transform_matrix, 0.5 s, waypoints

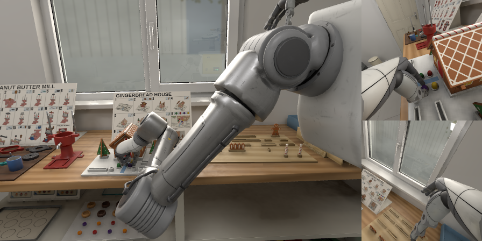R 539 -54 1395, 17 28 -94, 98 4 19, 104, tips 9 -10 133, 25 112 135, 7 113 135, -11 113 131. L 505 567 879, 35 -2 -94, -8 -100 -1, 4, tips 16 -35 134, 17 -62 136, 7 -48 68, -11 -46 61. Base. Camera -309 477 1281, 95 -15 -27, -16 -99 -2
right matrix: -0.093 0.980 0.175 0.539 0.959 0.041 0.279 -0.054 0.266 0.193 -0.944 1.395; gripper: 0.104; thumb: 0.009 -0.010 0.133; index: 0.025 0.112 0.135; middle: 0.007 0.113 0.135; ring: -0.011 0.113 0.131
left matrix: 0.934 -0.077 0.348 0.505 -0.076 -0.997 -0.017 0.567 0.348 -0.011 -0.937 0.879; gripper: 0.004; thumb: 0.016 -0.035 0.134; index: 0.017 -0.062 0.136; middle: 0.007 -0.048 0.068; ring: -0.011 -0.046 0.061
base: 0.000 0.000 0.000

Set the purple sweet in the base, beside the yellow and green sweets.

left matrix: 0.935 -0.077 0.348 0.505 -0.075 -0.997 -0.017 0.567 0.348 -0.010 -0.938 0.876; gripper: 0.007; thumb: 0.016 -0.033 0.134; index: 0.017 -0.065 0.136; ring: -0.011 -0.045 0.061
